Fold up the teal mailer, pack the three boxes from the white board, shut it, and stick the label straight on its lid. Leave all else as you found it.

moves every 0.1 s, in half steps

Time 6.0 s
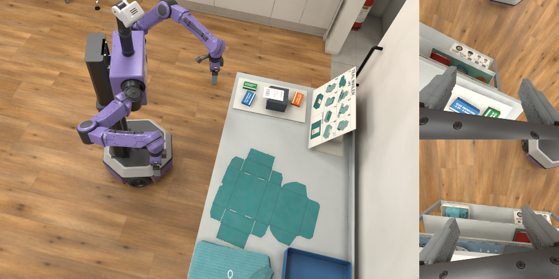C558 R464871438500600500493500600094e388843464 L530867576500600500493500600094e468804632

hold
B500500498
B500500492
B500500484
B500500474
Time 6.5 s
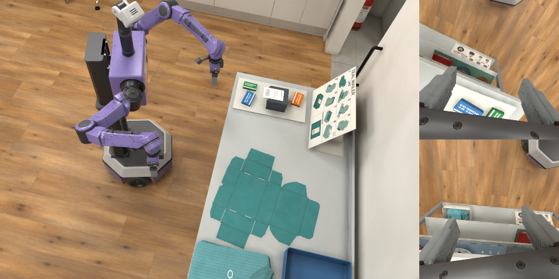C558 R460871437500600500495500600094e386843464 L530867573500600500496500600094e469804631

R498500499 B500500466
R496500499 L499500497 B500500459
B500500452
B500500445
B500500438
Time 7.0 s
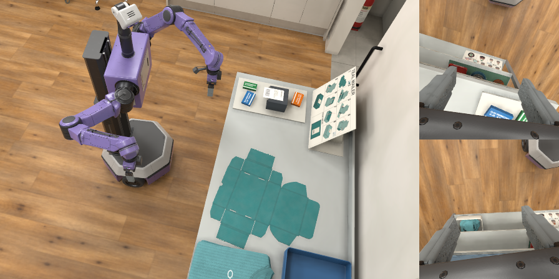C558 R437871430500600500510500600094e368843469 L527867555500600500510500599094e476804620

R498500499 B500500433
L498498499 B500500428
B500500423
B500500419
R497500501 L498500499 B500500417
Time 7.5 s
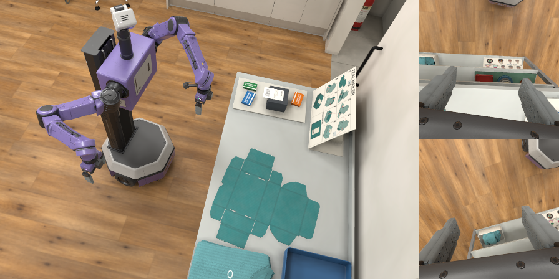C558 R391871428500600500538500592094e339843483 L514867520500600500539500592094e483804601

B500500415
B500500413
R499498502 B500500412
B500500413
B500500414
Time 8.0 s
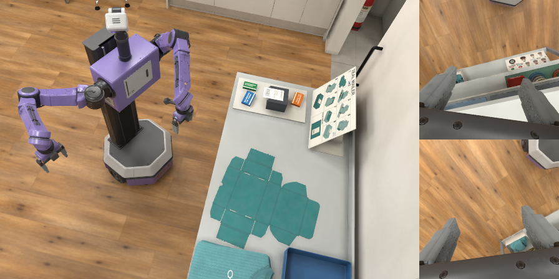C558 R344871440500600500565500576094e312843509 L489867490500600500565500576094e484805576

B500500416
B500500418
B500500422
B500500426
B500500432
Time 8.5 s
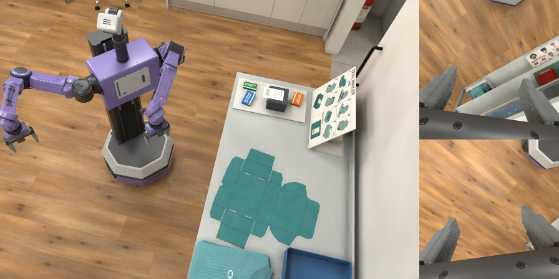C558 R306871463500600500584500555094e294843539 L459867471500600500584500554094e479805554

R503500499 B500500438
B500500444
B500500450
L502500501 B500500458
B500500466
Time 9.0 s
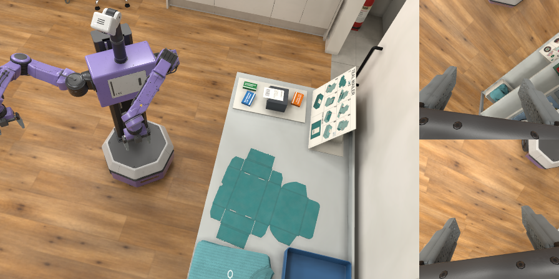C558 R286871483500600500592500538094e288843561 L438867463500600500592500538094e472805540

R503498499 L504500500 B500500474
B500500481
L504500500 B500500490
R503500499 B502500497
R503500499 B509500501
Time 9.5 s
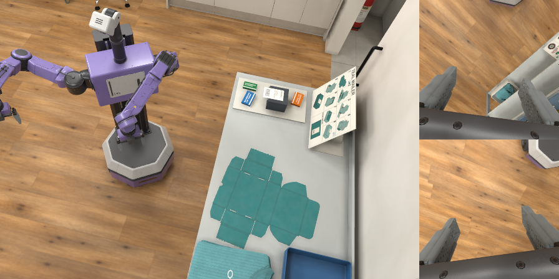C558 R282871489500600500594500534094e287843568 L433867462500600500594500534094e470804536

B520500501
B531500501
B541500500
B550500501
B558500501
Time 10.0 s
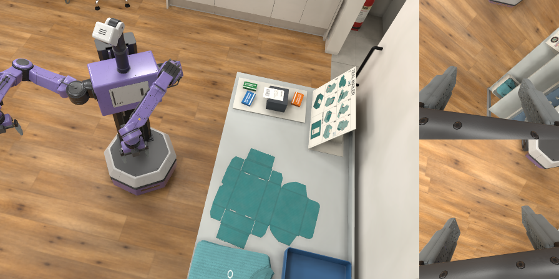C558 R288871473500600500594500534094e292843552 L439867446500600500594500534094e476804521

L503500499 B563500501
B567500500
B570500500
B572500501
B571500501
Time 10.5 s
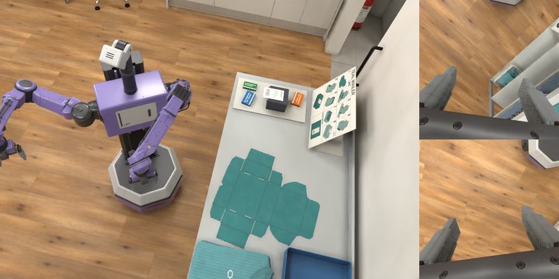C558 R302871436500600500594500534094e304843519 L453867409500600500594500534094e488804488

B567500501
B563500501
L499498504 B557500501
B550500500
B541500500
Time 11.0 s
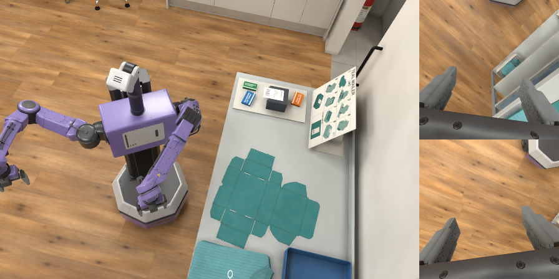C558 R312871407500600500594500535094e315843489 L464868381500600500594500534094e499804459

B531500500
B520500500
B510500500
B503500504
B499500512
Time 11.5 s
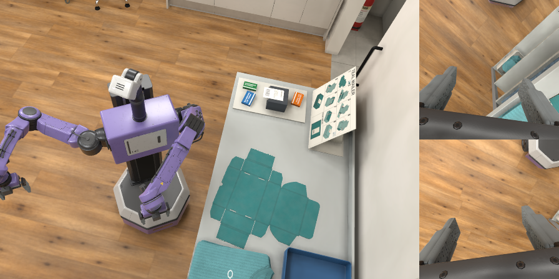C558 R315871400500600500594500535094e319843480 L467867374500600500594500535094e502804450

B499500523
R503498497 B500500534
L505502498 B500500543
B500500552
R503500499 L504500501 B500500560
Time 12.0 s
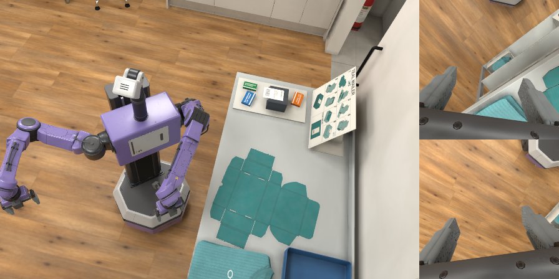C558 R331871383500600500587500548094e322843465 L484867380500600500588500548094e507804458

B500500567
B500500573
B500500578
B500500581
R502498501 B500500583
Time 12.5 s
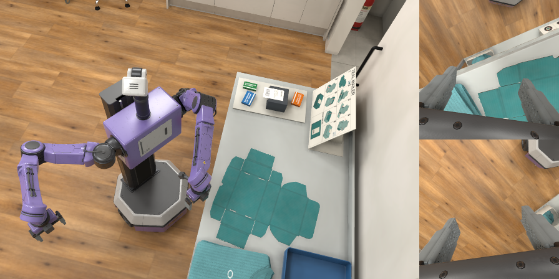C558 R366871358500600500571500570094e334843435 L514867397500600500571500570094e515804478

L501498503 B500500585
B500500585
B500500582
B500500579
B500500575
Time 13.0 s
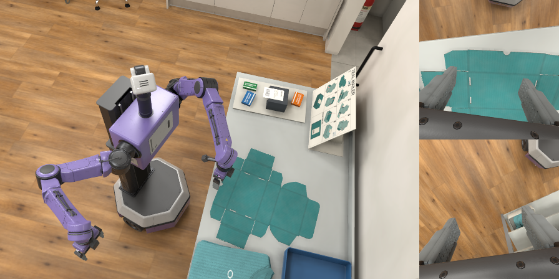C558 R409871343500600500547500588094e357842407 L540867423500600500548500588094e517804502

B500500569
B500500562
R497500501 L498500499 B500500554
B500500545
B500500536
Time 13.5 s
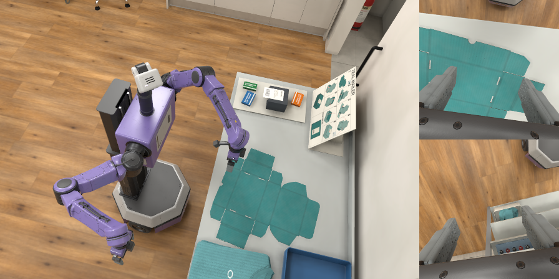C558 R438871340500600500530500595094e377842391 L551867444500600500530500595094e514804518

B500500526
R498500499 L498500499 B500500516
R496500500 L499500497
hold
hold
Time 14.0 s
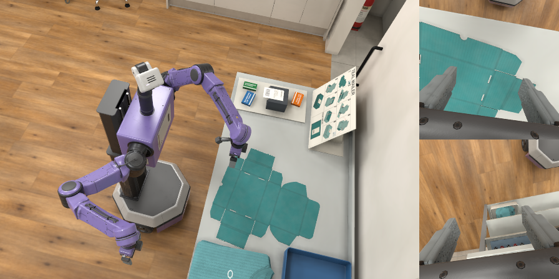C558 R446871340500600500525500597094e383843389 L554867449500600500525500597094e512804522

hold
hold
R534502507496484499496 L528508506498480495490
R569506511494466498488 L555514513496460488473
R616512516490444498500 L593524520490432481500
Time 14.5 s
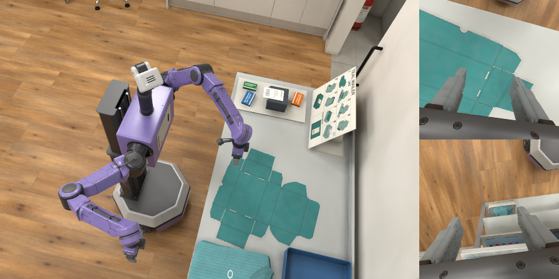C558 R449871341501600499519501598082e384844387 L556868450502600499518500598067e512805522

R647514520485430499493 L620532527486414475483
R669516524483420500500 L638536531482402474500
R676516527481416499492 L644536532476398474483
R678516527480416501500 L646536532471396474500
R678516527480416503493 L646536532467396475483
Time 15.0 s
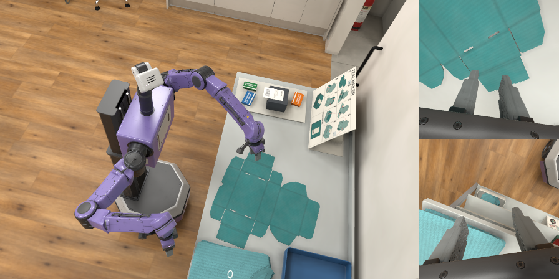C558 R484875346504599488463513592060e402849370 L584876456522597494451516586019e514807519

R678516527479416505500 L646538532462398475500e529538485
R680516528478414507492 L645540534460400476484e541546494
R680516528477414509500 L640548532457406477500e545552496
R681516526475416510493 L626558529458416480500e541556492
R679516525474416512500 L592570522467438485500e532552489
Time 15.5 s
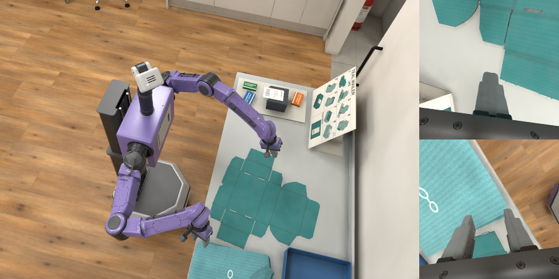C558 R519878352509597477418520554045e433854359 L611885463541590490415542532000e521817517

R679516525473418513492 L553574512480464490500e521542489
R678516527475418516500 L524556505
R678516527474418518493 L508532501497494497500
R676518527473418520500
R674522526471420519494
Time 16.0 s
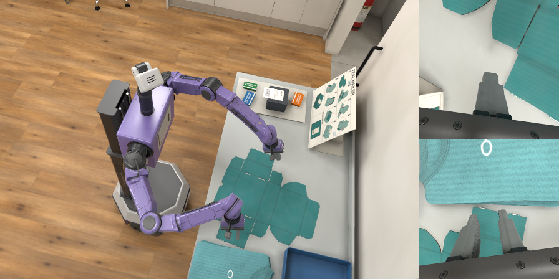C558 R554881358513594467401513498024e466859364 L616893464546588490414547520000e524822516

R666532525473426520500
R648542522473434520500e618522577
R606556515480452514500e579526558
R559564508e539530532
R523552500e511524511
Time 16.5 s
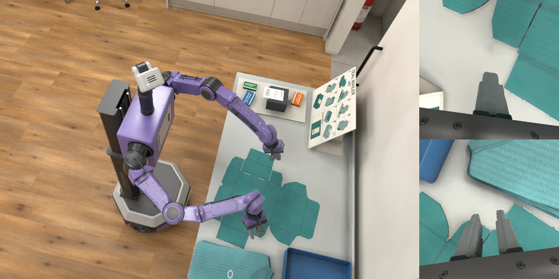C558 R577890362516590460407500463024e487863377 L616894464546588490414547520000e524822516

R505532498498496499500e497518501
hold
hold
R500500500
hold
R501508498 L500508500
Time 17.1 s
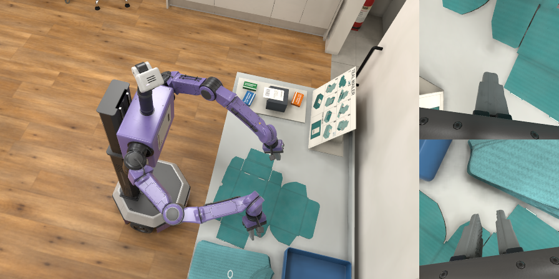C558 R577893362517590460408500462024e487865377 L616893464546588490414547520000e524822516

R502522494 L503524499
R504544491 L508544497
R505564487 L511564494
R505570487 L509568493
R504562491e493526502 L506562496
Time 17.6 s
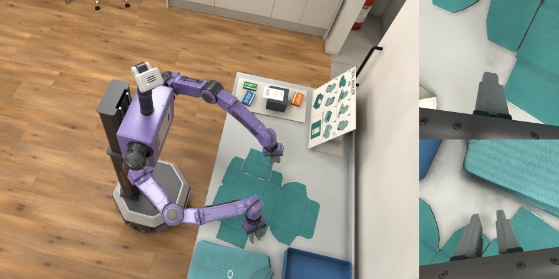C558 R578901360517590460408500462024e486867377 L618902464546588490414547520000e526828514

R501548496 L503548499
R500536500 L500536500
R500526500 L500526500
R500518500
L500520500
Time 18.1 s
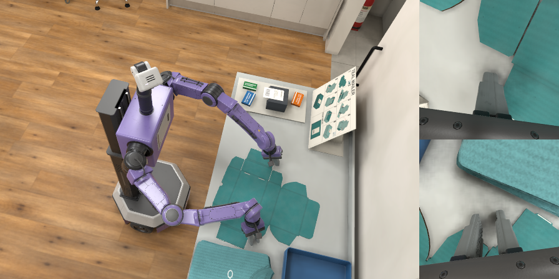C558 R578907359518589459408501462023e486870378 L618907463547588489415548520000e527831513

R500518500501500503500
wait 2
R500510511 L498512510
R498504521 L493504523
R499502542504496501500 L487504544
R499502564 L482504568
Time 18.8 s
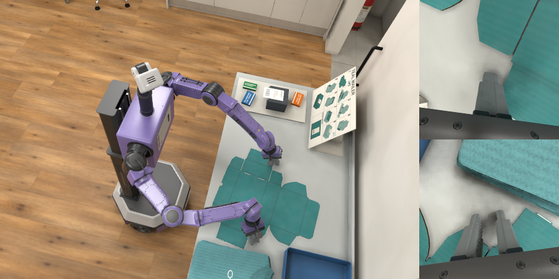C558 R578907360517589458408500461024e486870377 L617907464547588489415548520000e527828514

R501502582504494501500e505512508 L480504586
R503502587502494501500 L480504593
R505502583502494501500 L479504588
R503502576502494501500 L479504584
R501502575502494501500 L477504581
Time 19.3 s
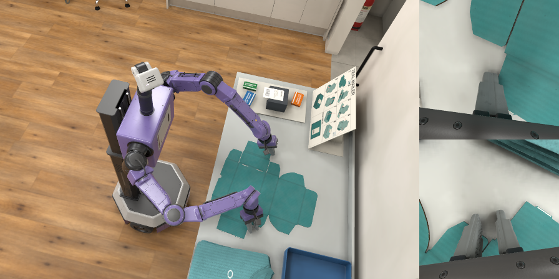C558 R578907375519589459410500457024e487871379 L613907480546588489414548520000e524817521

R500502577502494501500e516508515 L477504581
R501502582502494501500 L479504582
R502502580502494501500 L479504582
R502502578502494501500 L479504582
R502502580502494501500e520504520 L477504581
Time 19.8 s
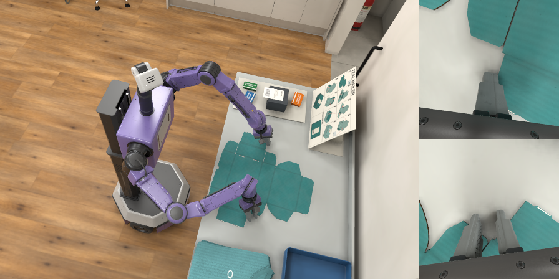C558 R578907388521589460411500454024e490872381 L609907494546588489414547520000e522809529

R502502580502494501500e518504520 L479504584
R503502582502494501500e521504523 L479504582
R503502581502494501500e521502523 L479504582
R502502580502494501500e524502526 L479504582
R501502582502494501500e522500526 L479504582
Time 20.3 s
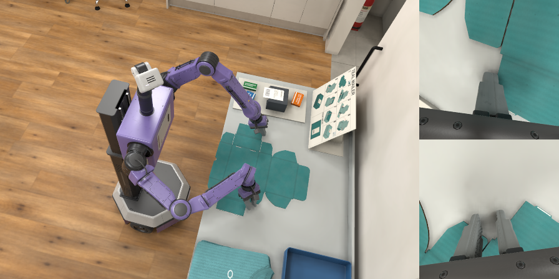C558 R578907404522590462413500450024e494872386 L603907511546588489414548520000e519804539

R502502580500494500500e522502528 L479504578
R501502569500494500500 L482504568
R503498555 L487498555499500502510
R502474533504498500500 L497474531499500504506
R498448521505502498500 L496454505493502512508e490492560
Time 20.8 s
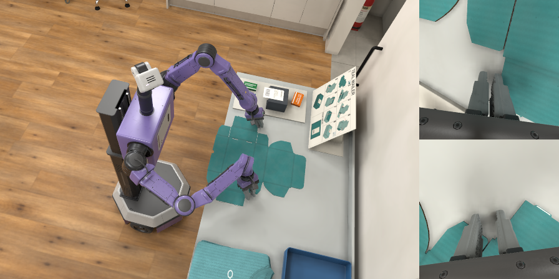C558 R578907416523590462415500447024e497872390 L600906523545588489414547520009e517800548

R473432543513514488500 L479440455477508532500e504508596
R441434576522526476497 L448442412460514555523
R414442608529534468500e485466473 L423460383444518573500
R400452627534540468507e487468478 L417476376437520581504
R397462634536542467500e495466490 L426488392442518572500
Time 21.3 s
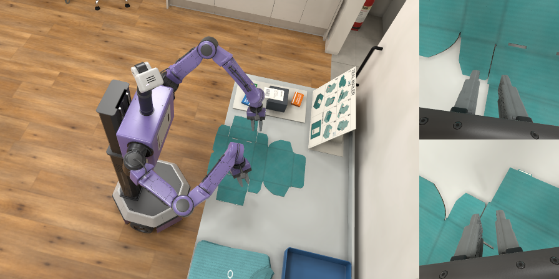C558 R567894431532590471409520462028e496865386 L591898507513592463404520518030e522807567

R395472635536542467518e503464499 L443496418454516558500
R392486637536542467500e510466508 L464498448469510535500
R392496637536542467515e519464518
R396504632536540469500e527462530 L492498488
R404508622535538470509e533464543
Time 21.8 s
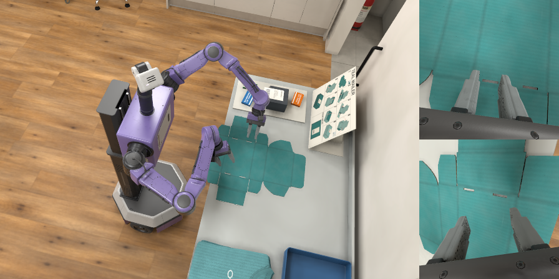C558 R546891457546587482411546496061e498858388 L583897497487582444403500523030e528817572

R418508603531532475500
R435508580525524480500
R459504551
R479502526508508495500
hold
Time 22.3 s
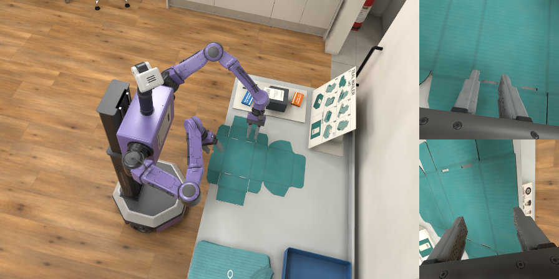C558 R534892472555583487419556518070e502852395 L583897496487582444403500523030e528817572

hold
hold
hold
R496514500 L496506488
R492532499e501528498 L490514475
R486554497500498500500 L484524458502500501500
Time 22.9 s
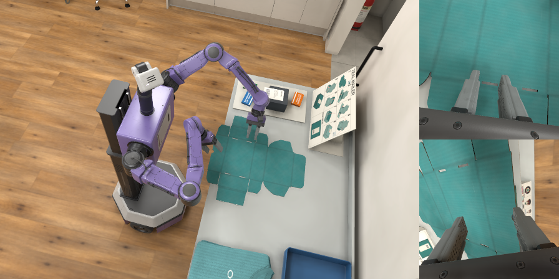C558 R534893472554583487419556519070e503853395 L583897496487582444403500523030e529818571

R487568495 L481532450
R496574494 L486536458
R511572494e491562490 L490536475
R534556489 L497534490
R550536487501500498495 L499530497
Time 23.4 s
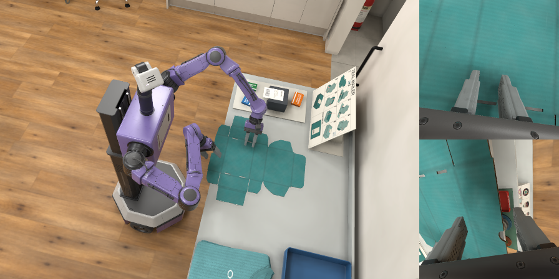C558 R534907471554583488419556518070e501864394 L581904488487582444403500523030e531819566

R545492489500500496500 L500520500
R526456493498500493493e502480501
R519430496500500496500e504462500 L500514500
R526424495501500503491e504462501 L498514499
R541432492505500519500e501468496
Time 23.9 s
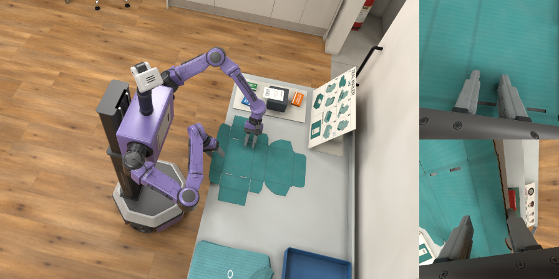C558 R540900469556582487420557518051e501861393 L581905488487582444403500523030e532820566

R558446488509500533494e504480506
R572466485513500545500e508494512
R580488481515500555494
R582512482516502560500
R580528481516502558500
